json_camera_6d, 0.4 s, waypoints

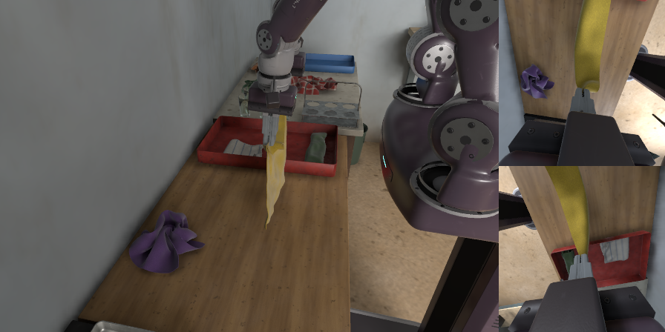R 92 -178 932, 1 84 54, -97 -13 21, 1. L 46 -63 792, -3 82 57, 97 17 -19, 2. Base. Camera 1419, -2 -84 -55
{"right": {"position": [0.092, -0.178, 0.932], "rotation": [-0.251, 0.525, -0.813, -0.968, -0.131, 0.215], "gripper": 0.001}, "left": {"position": [0.046, -0.063, 0.792], "rotation": [0.256, -0.543, 0.800, 0.966, 0.172, -0.193], "gripper": 0.002}, "base": [0.000, 0.000, 0.000]}

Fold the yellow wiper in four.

{"right": {"position": [0.131, -0.163, 0.932], "rotation": [-0.252, 0.530, -0.809, -0.966, -0.086, 0.245], "gripper": 0.000}, "left": {"position": [0.085, -0.043, 0.797], "rotation": [0.255, -0.533, 0.807, 0.967, 0.127, -0.221], "gripper": 0.000}, "base": [0.000, 0.000, 0.000]}
